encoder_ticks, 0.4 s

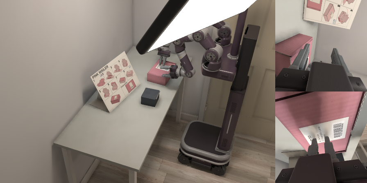R joints -13 51 18 86 51 28 60, 487 -8 105, 3 38 -93, -100 6 0, 20. L joints -7 44 60 107 3 -107 92, 422 160 154, 97 -6 -25, 25 -1 97, 60. Torso joints 795. Base. Camera -169 2042 1461, 31 -73 -61, -92 -39 0
1902,2631,2247,3029,2630,2364,2726,20,1973,2546,2735,3265,2083,835,3091,60,795,0,0,2048

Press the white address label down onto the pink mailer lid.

1913,2710,2199,2959,2552,2412,2803,20,1973,2546,2735,3265,2084,834,3091,60,795,0,0,2048
